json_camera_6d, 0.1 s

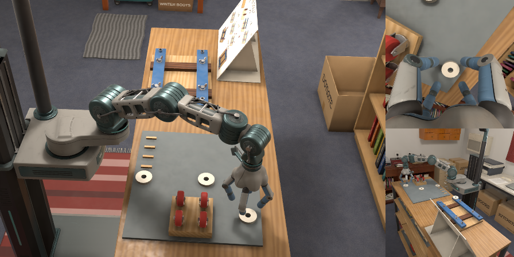R 170 227 1597, -3 74 67, 95 23 -21, 72, tips 0 -45 158, 46 0 158, 0 45 158, -45 0 158. Base. Camera 1308, 2 -75 -67
{"arm": {"position": [0.170, 0.227, 1.597], "rotation": [0.308, -0.628, 0.715, 0.951, 0.226, -0.211], "gripper": 0.072, "thumb": [0.000, -0.045, 0.158], "index": [0.046, 0.000, 0.158], "middle": [0.000, 0.045, 0.158], "ring": [-0.045, 0.000, 0.158]}, "base": [0.000, 0.000, 0.000]}

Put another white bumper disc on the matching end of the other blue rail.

{"arm": {"position": [0.180, 0.237, 1.587], "rotation": [0.307, -0.629, 0.714, 0.951, 0.218, -0.218], "gripper": 0.072, "thumb": [0.000, -0.045, 0.158], "index": [0.046, 0.000, 0.158], "middle": [0.000, 0.045, 0.158], "ring": [-0.045, 0.000, 0.158]}, "base": [0.000, 0.000, 0.000]}
